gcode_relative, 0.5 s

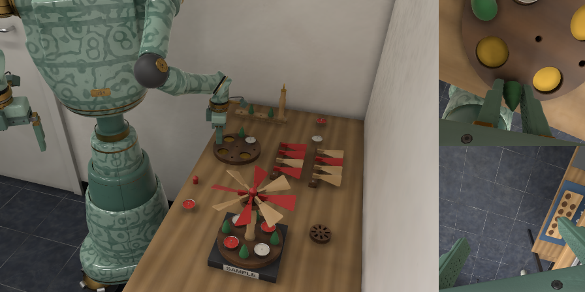R 469 -179 1100, 0 0 -100, 0 100 0, 110. L 170 373 841, 2 -1 -100, 97 -26 2, 22. Base. Camera 1282 119 1631, -79 18 -59, 22 97 0

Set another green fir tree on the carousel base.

T2 G91 G1 X0.7 Y-0.4 Z-13.0 A0.0 B0.0 C0.0 S12.0
